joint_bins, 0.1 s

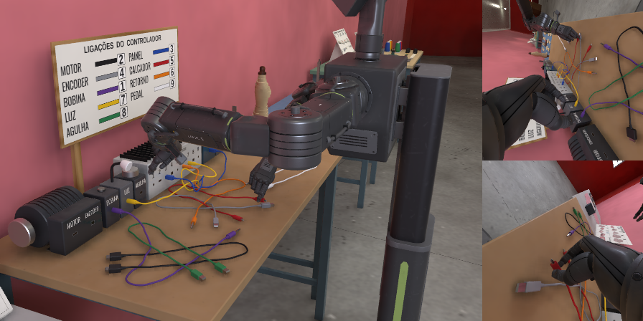R joints 63 39 -103 129 35 -45 6, 325 7 46, 26 3 -96, -5 100 1, 2, tips 15 28 105, 14 48 105, 6 38 52, -8 36 47, -19 35 42. L joints 82 94 -84 109 128 -54 -105, 450 367 239, 57 -4 -82, 8 100 0, 17, tips 13 -18 104, 13 -60 105, 6 -36 62, -8 -34 56, -18 -33 50. Torso joints 780. Base. Camera -156 1332 652, 36 -87 -33, -92 -39 2

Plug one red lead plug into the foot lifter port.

140 129 118 126 148 140 104 0 128 129 127 128 127 127 128 128 128 128 128 128 128 128 128 128 128 128 128 128 128 128 54 128 128 128 128 128 128 128 128 128 128 128 128 128 128 128 128 128 128 128
